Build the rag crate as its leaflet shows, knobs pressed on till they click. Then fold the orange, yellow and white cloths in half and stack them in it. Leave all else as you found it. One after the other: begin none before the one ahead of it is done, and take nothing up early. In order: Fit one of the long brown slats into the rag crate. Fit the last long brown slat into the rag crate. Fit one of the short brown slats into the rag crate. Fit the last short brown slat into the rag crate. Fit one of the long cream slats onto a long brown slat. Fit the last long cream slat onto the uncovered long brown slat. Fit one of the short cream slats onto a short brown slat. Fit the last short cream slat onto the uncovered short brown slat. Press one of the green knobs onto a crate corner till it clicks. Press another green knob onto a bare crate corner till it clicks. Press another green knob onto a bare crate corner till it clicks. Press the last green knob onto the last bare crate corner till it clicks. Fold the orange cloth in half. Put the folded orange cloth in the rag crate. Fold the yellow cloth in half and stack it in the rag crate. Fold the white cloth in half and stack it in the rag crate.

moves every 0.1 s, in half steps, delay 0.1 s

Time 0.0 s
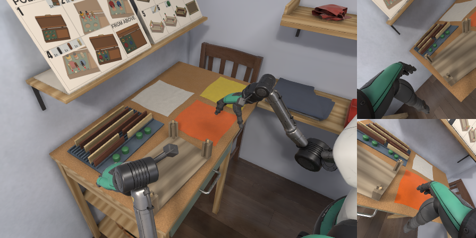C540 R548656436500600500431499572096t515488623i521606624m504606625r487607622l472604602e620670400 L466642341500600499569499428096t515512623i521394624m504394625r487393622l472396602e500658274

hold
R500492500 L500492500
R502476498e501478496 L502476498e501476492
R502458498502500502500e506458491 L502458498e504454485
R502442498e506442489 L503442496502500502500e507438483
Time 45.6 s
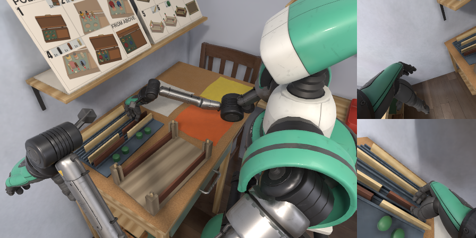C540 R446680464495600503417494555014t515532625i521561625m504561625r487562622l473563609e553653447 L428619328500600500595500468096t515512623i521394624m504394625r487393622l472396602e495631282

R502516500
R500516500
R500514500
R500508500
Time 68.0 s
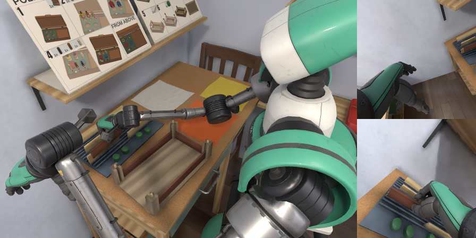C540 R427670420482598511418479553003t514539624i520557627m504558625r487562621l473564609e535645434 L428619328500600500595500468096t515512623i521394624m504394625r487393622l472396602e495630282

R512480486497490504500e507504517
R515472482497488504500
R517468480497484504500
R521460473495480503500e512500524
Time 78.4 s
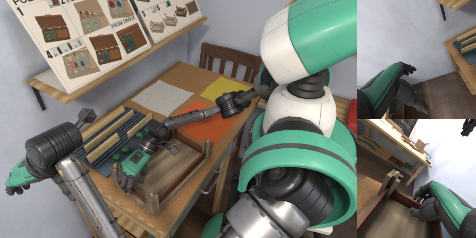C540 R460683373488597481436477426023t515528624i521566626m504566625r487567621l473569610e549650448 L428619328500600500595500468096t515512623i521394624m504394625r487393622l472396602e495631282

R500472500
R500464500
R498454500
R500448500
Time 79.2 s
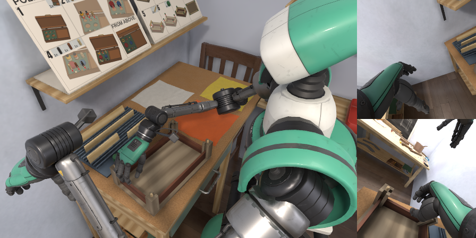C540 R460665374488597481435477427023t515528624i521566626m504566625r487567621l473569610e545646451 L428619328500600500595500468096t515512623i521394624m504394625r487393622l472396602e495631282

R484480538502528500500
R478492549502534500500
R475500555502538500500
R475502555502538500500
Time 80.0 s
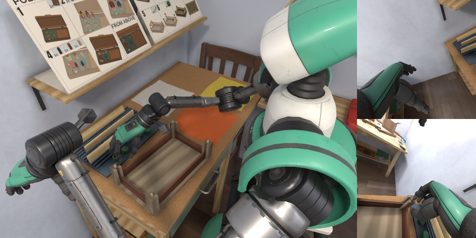C540 R451662394481598490409479464023t515528624i521566626m504566625r487567621l473569610e548647453 L428619328500600500595500468096t515512623i521394624m504394625r487393622l472396602e495631282

R475502553502536500500
R475502553502538500500
R475500555502538500500
R475502555504538501500
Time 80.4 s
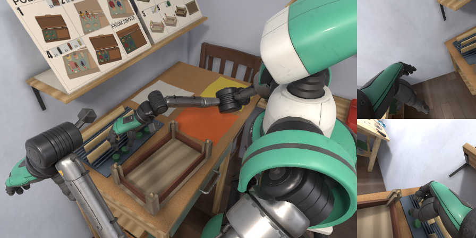C540 R445662405479598496403479490023t515528624i521566626m504566625r487567621l473569610e548648452 L428619328500600500595500468096t515512623i521394624m504394625r487393622l472396602e495631282

R473502554504538501500
R473502554502538500500
R472506558502538500500
R470510562502536500500
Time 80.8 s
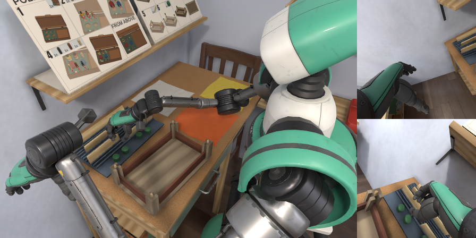C540 R440663417479598502404479516023t515528624i521566626m504566625r487567621l473569610e546648449 L428619328500600500595500468096t515512623i521394624m504394625r487393622l472396602e495631282

R465516569502532500500
R462522575502528500500
R459528579502526500500e480482501
R456530582502526500500
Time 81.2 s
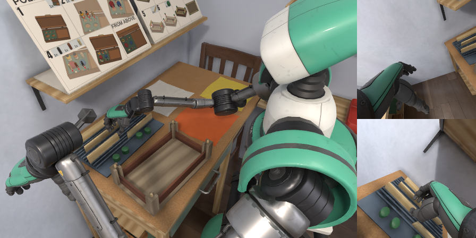C540 R433667431480598508409479536023t515528624i521566626m504566625r487567621l473569610e542645448 L428619328500600500595500468096t515512623i521394624m504394625r487393622l472396602e495631282

R459530579500524500500
R463528569500520502500
R471528556502516502500
R479534541502512500500
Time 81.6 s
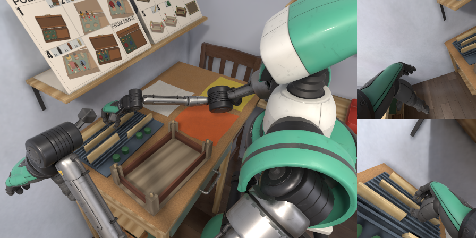C540 R424673447482598510416479550023t515528624i521566626m504566625r487567621l473569610e537641446 L428619328500600500595500468096t515512623i521394624m504394625r487393622l472396602e495631282

R486538524
R492542511500502502500
R497536506
R500530502
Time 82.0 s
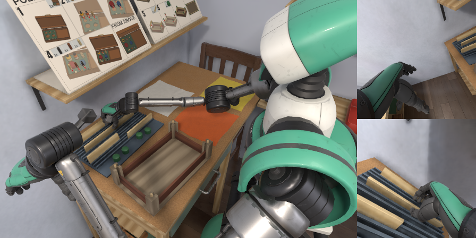C540 R422681451482598511418479554023t515528624i521566626m504566625r487567621l473569610e536641444 L428619328500600500595500468096t515512623i521394624m504394625r487393622l472396602e495631282

R500520500
R500514500
hold
hold
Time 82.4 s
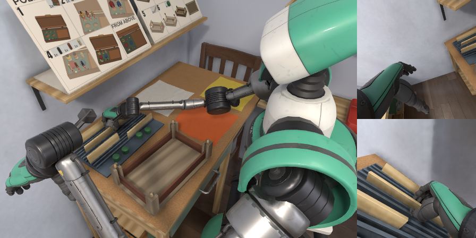C540 R421685452482598511418478554023t515528624i521566626m504566625r487567621l473569610e536642444 L428619328500600500595500468096t515512623i521394624m504394625r487393622l472396602e495631282

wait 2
Rt501507500i500494500m500494500
Rt501513499m499493500
Ri500494500m500493500
Ri500494500m500495500
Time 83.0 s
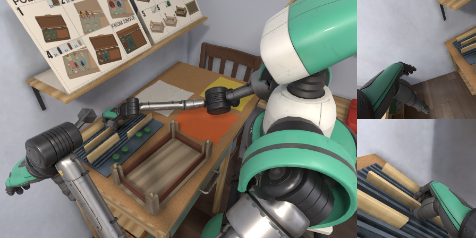C540 R421685452482598512418478554009t516537624i521561626m504560626r487567621l473569610e536642444 L428619328500600500595500468096t515512623i521394624m504394625r487393622l472396602e495631282

Rt500504500i500494500m500496500
Rt500506499i500494499m500494498
Rt500510497i500492498m500493497
Rt500514496i500491498m500493497
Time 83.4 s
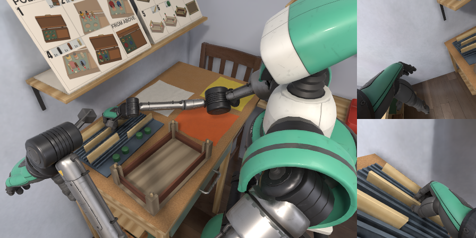C540 R421685452482598512418478554005t516538625i521557626m504557626r487567621l473569610e536642444 L428619328500600500595500468096t515512623i521394624m504394625r487393622l472396602e495631282

Rt501517494m501493496
Rt500517494
hold
hold
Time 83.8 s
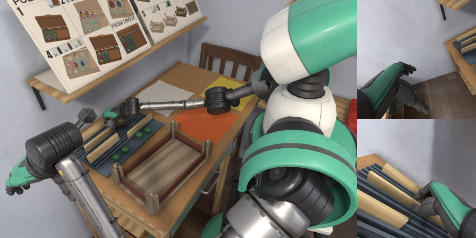C540 R421685452482598511418478554003t516539625i522557627m505557625r487567621l473569610e536642444 L428619328500600500595500468096t515512623i521394624m504394625r487393622l472396602e495631282

R500496500
R500492500
R500484500
R500478500
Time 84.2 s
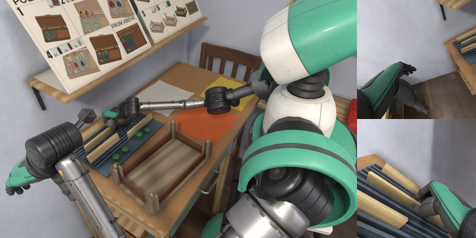C540 R421683452482598511418478554003t515539625i522557627m505557625r487567621l473569610e536642444 L428619328500600500595500468096t515512623i521394624m504394625r487393622l472396602e495631282

R500472500
R500468500
R500464498
R500466500
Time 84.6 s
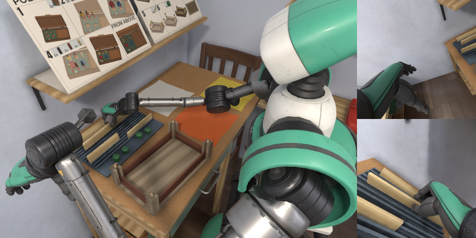C540 R421677452482598512418478554003t515539625i522557627m505557625r487567621l473569610e536641445 L428619328500600500595500468096t515512623i521394624m504394625r487393622l472396602e495631282

R500468500
R500474500
R500478500
R500484500
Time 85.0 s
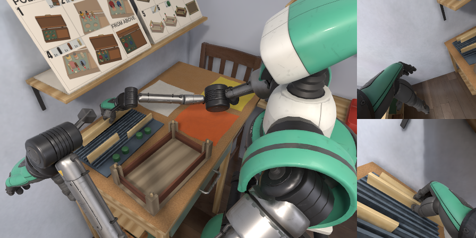C540 R421672452482598512418478554003t515539625i522557627m505557625r487567621l473569610e535640446 L428619328500600500595500468096t515512623i521394624m504394625r487393622l472396602e495631282

hold
hold
hold
R505498497
R509496493
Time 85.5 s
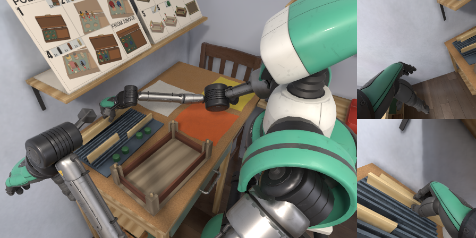C540 R421671452482598512418478554003t515539625i522557627m505557625r487567621l473569610e535640446 L428619328500600500595500468096t515512623i521394624m504394625r487393622l472396602e495631282

R516494488498502498500
R523490483496502497500
R530486478494502497500e515510510
R535486473494504497500e518512511
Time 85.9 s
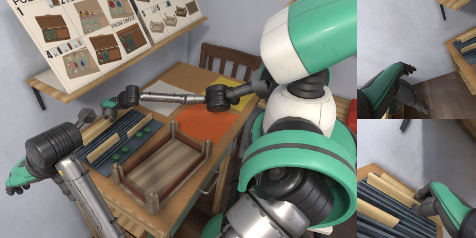C540 R425670449483598510419480555003t515539625i522557627m505557625r487567621l473569610e538642447 L428619328500600500595500468096t515512623i521394624m504394625r487393622l472396602e495631282

R540482466494504497500
R546480463494504497500
R555476458494504497500
R560472453494504497500
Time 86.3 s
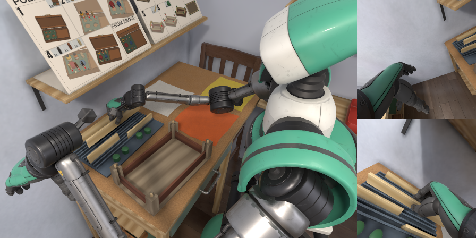C540 R434666442484599507420483558003t515539625i522557627m505557625r487567621l473569610e542645448 L428619328500600500595500468096t515512623i521394624m504394625r487393622l472396602e495631282

R565468448496504497500
R567466446498504498500
R572470445500504498500
R572476445500504500500e521516495
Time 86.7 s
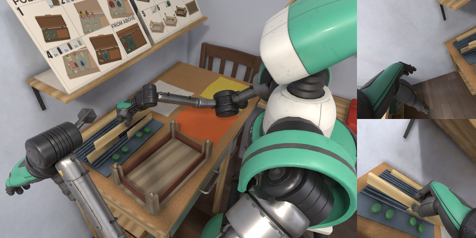C540 R447660431485599505422485560003t515539625i522557627m505557625r487567621l473569610e547650447 L428619328500600500595500468096t515512623i521394624m504394625r487393622l472396602e495631282

R572484443e521516495
R574490441e522518491
R574496441e522520487
R574500441500502498500e521520485
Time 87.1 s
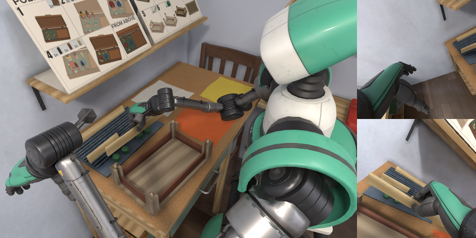C540 R462657420485599505423485561003t515539625i522557627m505557625r487567621l473569610e552654446 L428619328500600500595500468096t515512623i521394624m504394625r487393622l472396602e495631282

R575500439e519518483
R575500439
R574500441
R575502439e532532452
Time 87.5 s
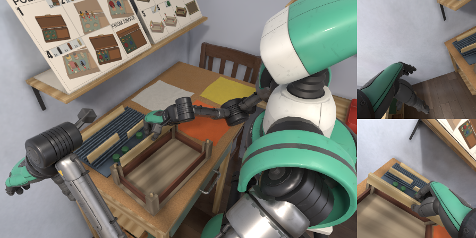C540 R477657408485599506423485562003t515539625i522557627m505557625r487567621l473569610e556657442 L428619328500600500595500468096t515512623i521394624m504394625r487393622l472396602e495631282

R570502442e552546417
R565500446e564546401
R560500453e562532417
R553502458e550520439
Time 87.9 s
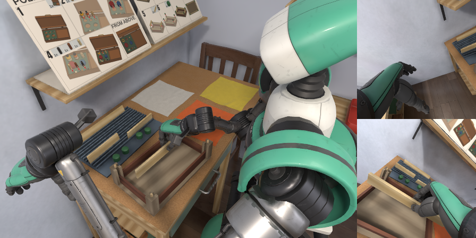C540 R491658397485599505423485562003t515539625i522557627m505557625r487567621l473569610e568665426 L428619328500600500595500468096t515512623i521394624m504394625r487393622l472396602e495630282

R544508466e540512464
R535514473e529508480
R526514480
R521514483
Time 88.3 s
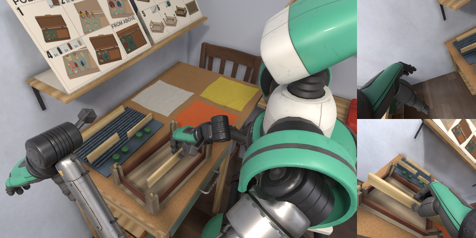C540 R500660390485599505423485562003t515539625i522557627m505557625r487567621l473569610e574667421 L428619328500600500595500468096t515512623i521394624m504394625r487393622l472396602e495631282

R514510488e517502493
R509506491e518502487
hold
hold
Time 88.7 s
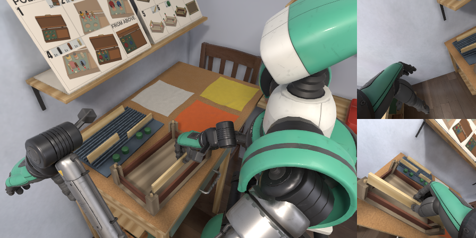C540 R502662388486599506423485562003t515539625i522557627m505557625r487567621l473569610e578668419 L428619328500600500595500468096t515512623i521394624m504394625r487393622l472396602e495630282

hold
hold
hold
R500504502500502502500
R500508502498502502500
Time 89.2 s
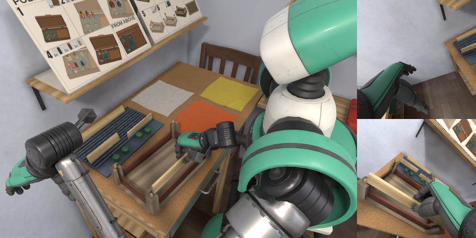C540 R502662388485599505424485563003t515539625i522557627m505557625r487567621l473569610e578668419 L428619328500600500595500468096t515512623i521394624m504394625r487393622l472396602e495631282

hold
hold
hold
R502502500
R502504500
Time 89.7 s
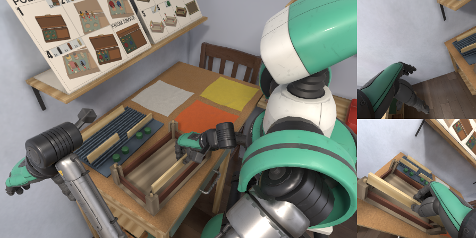C540 R502663388485599505424485563003t515539625i522557627m505557625r487567621l473569610e579668420 L428619328500600500595500468096t515512623i521394624m504394625r487393622l472396602e495631282

R502506500
R502508500
R502510500
R500510500
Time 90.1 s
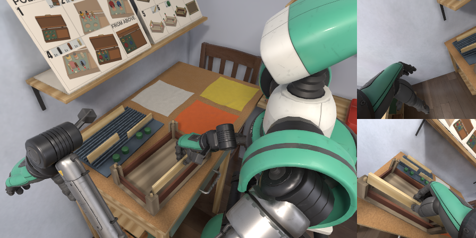C540 R502665389485599505424485563003t515539625i522557627m505557625r487567621l473569610e580668420 L428619328500600500595500468096t515512623i521394624m504394625r487393622l472396602e495631282

R500512500
R500514500
R500516500
R500516500
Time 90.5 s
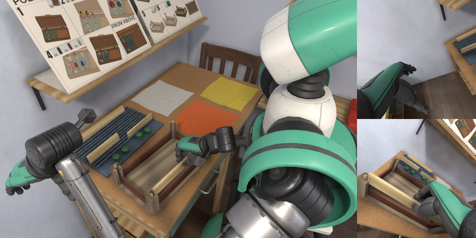C540 R502668388485599505424485563003t515539625i522557627m505557625r487567621l473569610e582668421 L428619328500600500595500468096t515512623i521394624m504394625r487393622l472396602e495631282

R502518500
R502518500
R500514500
R500512500
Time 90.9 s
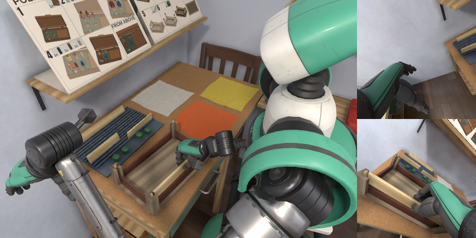C540 R502671388485599505424485563003t515539625i522557627m505557625r487567621l473569610e584668422 L428619328500600500595500468096t515512623i521394624m504394625r487393622l472396602e495631282

R500512500
R500512500
R500508500
R502506500
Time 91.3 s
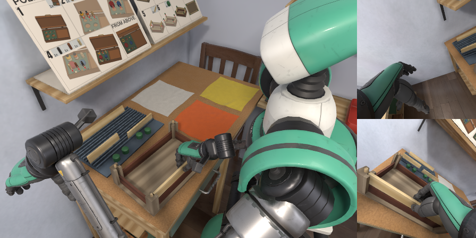C540 R502673388485599505424485563003t515539625i522557627m505557625r487567621l473569610e585668423 L428619328500600500595500468096t515512623i521394624m504394625r487393622l472396602e495631282

hold
hold
hold
Rt497488500i500506501m500506500r500509500l500510500
Rt498491499i498506501
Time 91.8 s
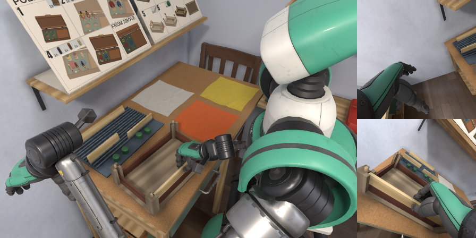C540 R503674388485599505424485563004t515539625i522557627m505557625r487567621l473569610e585668423 L428619328500600500595500468096t515512623i521394624m504394625r487393622l472396602e495631282

Rt499492498m501506499r500508500
Rt498493499i499506500m500506499
R500500500t498498500i500506500m500507500r500502500
Rt498500501i500506500m499509501
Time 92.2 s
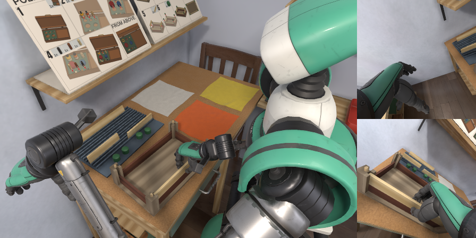C540 R503674388485599505424485563021t513529623i520564628m505565624r487576621l473578610e585668423 L428619328500600500595500468096t515512623i521394624m504394625r487393622l472396602e495631282

Rt499502501i500506500m499510501
Ri500506500
Rt500502500i500506499
Rt500501500i500506499
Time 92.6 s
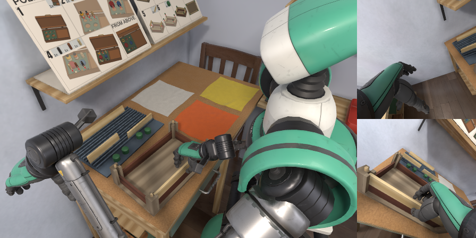C540 R502674388485599505424485563029t512530624i521572628m504576625r487577621l473579610e585668423 L428619328500600500595500468096t515512623i521394624m504394625r487393622l472396602e495631282

Ri500506499
Ri501504499
R500498500i500501499
R500492500i500499499
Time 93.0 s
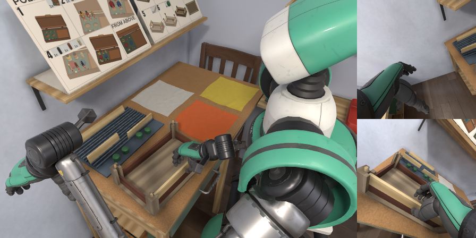C540 R502674388485599505424485563032t512530624i521578626m504576625r487577621l473579610e585668423 L428619328500600500595500468096t515512623i521394624m504394625r487393622l472396602e495631282

R498482502
R498470502
R497464504
R491460507
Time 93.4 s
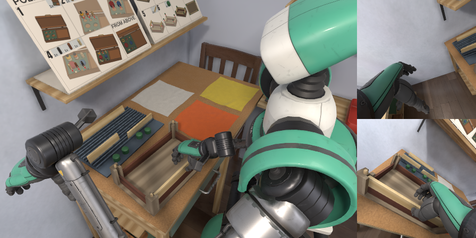C540 R502670389485599505424485563031t512530624i521577626m504576625r487577621l473579610e583668421 L428619328500600500595500468096t515512623i521394624m504394625r487393622l472396602e495631282

R482462513502500500500
R465474529504500501500e463496506
R447488542
R431496554504498501500
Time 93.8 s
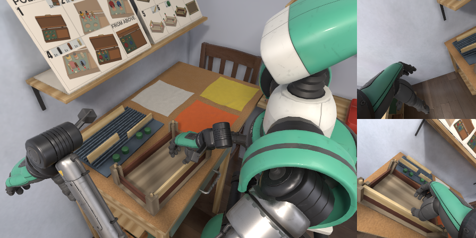C540 R497663393485599506424484563031t512530624i521577626m504576625r487577621l473579610e576667422 L428619328500600500595500468096t515512623i521394624m504394625r487393622l472396602e495631282

R424498559506496503500
R421498562506496503500
R421500564506498503500e461488528
R421498564506498503500
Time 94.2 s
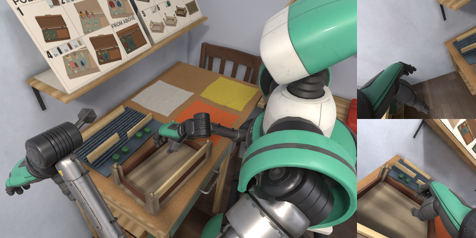C540 R482663405484598509423482561031t512530624i521577626m504576625r487577621l473579610e568666426 L428619328500600500595500468096t515512623i521394624m504394625r487393622l472396602e495631282

R421498564506498503500
R419500562506498503500e455478539
R419502562506498503500e449466567
R421506564503498505500e452462571
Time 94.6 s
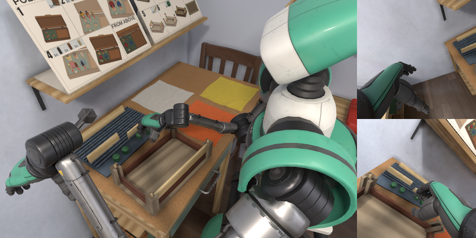C540 R465663418483598513422479559031t512530624i521577626m504576625r487577621l473579610e559661434 L428619328500600500595500468096t515512623i521394624m504394625r487393622l472396602e495630282

R423512565502498502500e462470549
R423518563502496502500e468476525
R421520562e469478515
R421522562501496504500e468476513
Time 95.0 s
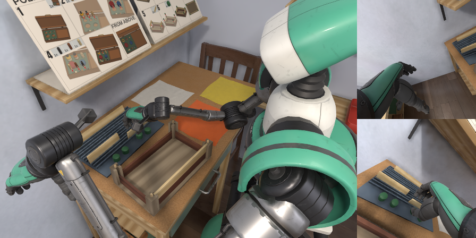C540 R449666430482597514421477557031t512530624i521577626m504576625r487577621l473579610e551655441 L428619328500600500595500468096t515512623i521394624m504394625r487393622l472396602e495631282

R421524560e464466523
R421524560502496502500e459458528
R423522563e456458519
R426522559500496502500e457462503
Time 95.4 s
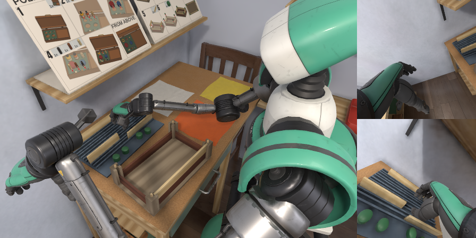C540 R433670443481597514420476555031t512530624i521577626m504576625r487577621l473579610e542647445 L428619328500600500595500468096t515512623i521394624m504394625r487393622l472396602e495631282

R429522553e457462493
R436520546e457460489
R443520541e458460485
R450516535e460458482
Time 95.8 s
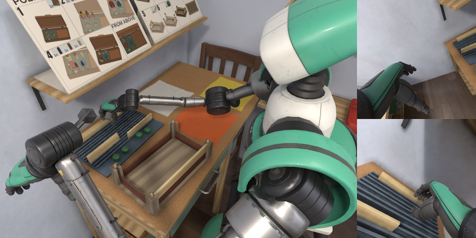C540 R419674453481597513419476554031t512530624i521577626m504576625r487577621l473579610e533639443 L428619328500600500595500468096t515512623i521394624m504394625r487393622l472396602e495631282

R457514528502500502500
R466510523
R475508518
R484506512
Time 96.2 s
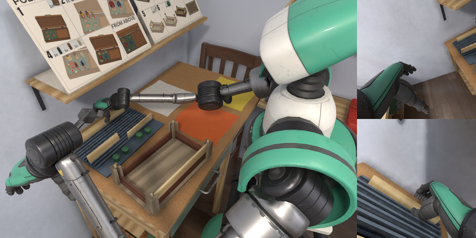C540 R411677459480597514419476554031t512530624i521577626m504576625r487577621l473579610e525630439 L428619328500600500595500468096t515512623i521394624m504394625r487393622l472396602e495631282

R491504507
hold
hold
hold
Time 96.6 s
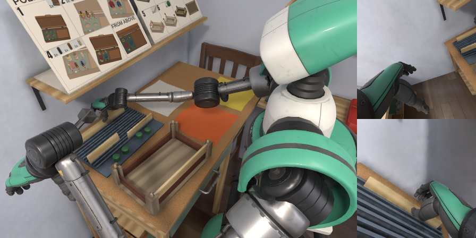C540 R409678460480597514419475553031t512530624i521577626m504576625r487577621l473579610e524628438 L428619328500600500595500468096t515512623i521394624m504394625r487393622l472396602e495631282

R500502502
R500506502
R500510500
R500512498
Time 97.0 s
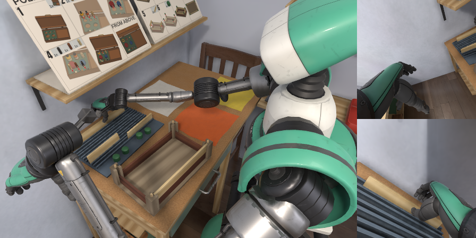C540 R409679460479597514419475553031t512530624i521577626m504576625r487577621l473579610e524628437 L428619328500600500595500468096t515512623i521394624m504394625r487393622l472396602e495631282

R502514500
R502512500
R500514500
R500514500
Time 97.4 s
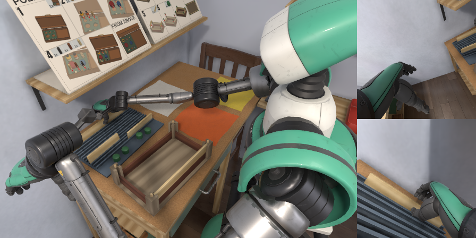C540 R409682460480597514419475553031t512530624i521577626m504576625r487577621l473579610e523628436 L428619328500600500595500468096t515512623i521394624m504394625r487393622l472396602e495631282

R500512500
R502510500500500502500
R500508500
R502506502
